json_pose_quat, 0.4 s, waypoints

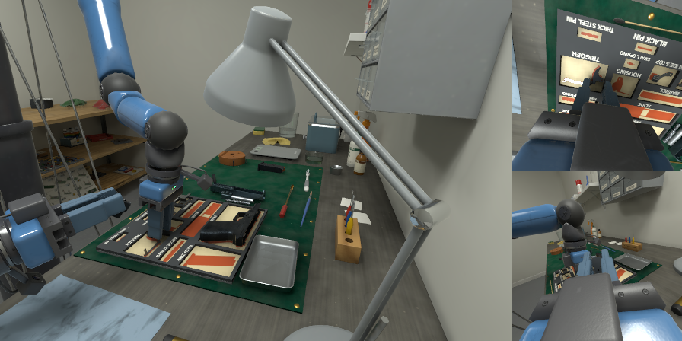R 450 -214 167, 49 86 14, 87 -50 0, 19. L 435 -73 33, -13 -2 -99, -3 100 -1, 26. Base. Camera 765 -539 374, -23 91 -34, 96 26 5
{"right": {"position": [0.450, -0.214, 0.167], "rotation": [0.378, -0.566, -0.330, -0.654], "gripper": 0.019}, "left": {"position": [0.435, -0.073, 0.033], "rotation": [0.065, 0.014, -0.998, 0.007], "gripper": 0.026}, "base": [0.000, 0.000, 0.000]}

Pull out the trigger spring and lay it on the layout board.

{"right": {"position": [0.449, -0.213, 0.168], "gripper": 0.000}, "left": {"position": [0.438, -0.093, 0.109], "rotation": [0.116, 0.109, -0.986, 0.045]}, "base": [0.000, -0.001, 0.000]}
